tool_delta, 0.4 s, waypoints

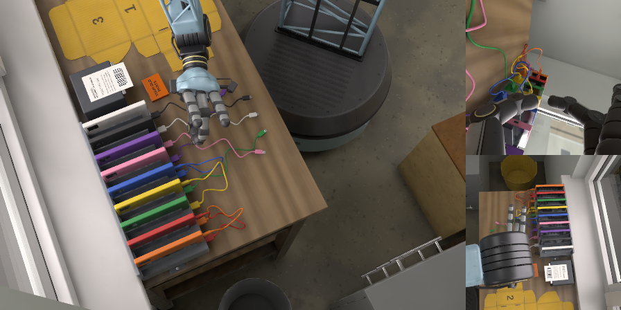R -72 1183 456, 8 14 -99, 25 -96 -11, 16, tips 0 -21 158, 30 125 157, 0 18 160, -30 125 157. Camera 2052, 0 94 34, 100 0 0

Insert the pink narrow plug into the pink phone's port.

R538516492503550448499t500500500i500500500m500500500r500500501
